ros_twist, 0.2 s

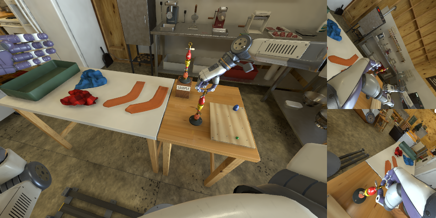R 514 -338 1021, -1 -1 -100, 25 97 -1, 2, tips 18 34 107, 18 58 109, 7 43 74, -10 40 66, -21 39 60. L 479 182 1299, -4 -100 7, -98 6 20, 96, tips 15 12 123, 21 -106 124, 4 -106 125, -13 -107 122, -28 -104 102. Camera 127 -22 1387, 66 -19 -73, -27 -96 0

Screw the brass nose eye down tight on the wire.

right_twist: {linear: {x: -0.002, y: -0.004, z: -0.001}, angular: {x: -0.02, y: -0.02, z: -1.70}}
right_gripper: {position: 0.000}
right_thumb: {thumb_x: 0.000, thumb_y: -0.006, thumb_z: -0.007}
right_index: {index_x: 0.002, index_y: -0.016, index_z: -0.008}
right_middle: {middle_x: 0.000, middle_y: 0.000, middle_z: 0.000}
right_ring: {ring_x: 0.000, ring_y: 0.000, ring_z: 0.000}
right_little: {little_x: 0.000, little_y: 0.003, little_z: -0.005}
left_twist: {linear: {x: 0.000, y: 0.001, z: 0.000}, angular: {x: 0.00, y: 0.00, z: 0.00}}
left_gripper: {position: 0.096}
left_thumb: {thumb_x: 0.000, thumb_y: 0.000, thumb_z: 0.000}
left_index: {index_x: 0.000, index_y: 0.000, index_z: 0.000}
left_middle: {middle_x: 0.000, middle_y: 0.000, middle_z: 0.000}
left_ring: {ring_x: 0.000, ring_y: 0.000, ring_z: 0.000}
left_little: {little_x: 0.000, little_y: 0.000, little_z: 0.000}
